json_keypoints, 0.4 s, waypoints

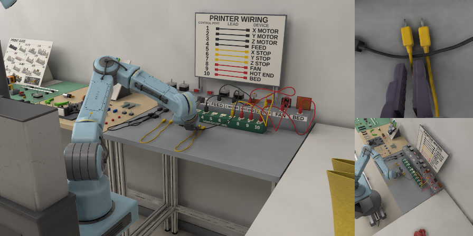R 569 -122 874, 68 9 -73, 14 -99 0, 9. Base. Camera -642 -770 1419, 80 49 -34, 52 -86 -1
{"arm": {"points": [487.5, -132.9, 960.9, 567.0, -107.3, 873.5, 571.1, -136.4, 873.6]}, "base": [0.0, 0.0, 0.000]}

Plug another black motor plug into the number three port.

{"arm": {"points": [488.0, -130.5, 954.7, 567.7, -109.1, 867.0, 570.5, -128.9, 867.0]}, "base": [0.0, -0.1, 0.000]}
